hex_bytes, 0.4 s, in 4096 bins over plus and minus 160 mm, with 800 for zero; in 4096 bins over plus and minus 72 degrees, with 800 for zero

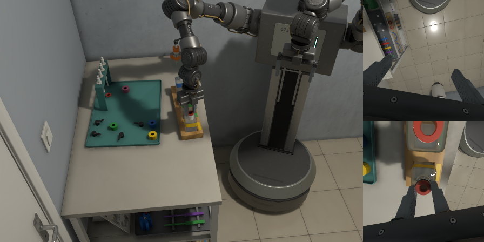R -1 1159 1217, -1 100 -1, 90 1 43, 27. L 388 890 1116, 0 100 0, 94 0 -35, 110. Base. Camera 1289, -3 71 71, 100 4 0

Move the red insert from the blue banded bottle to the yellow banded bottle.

8007FD889800800800FF2800800800800800800000800800800
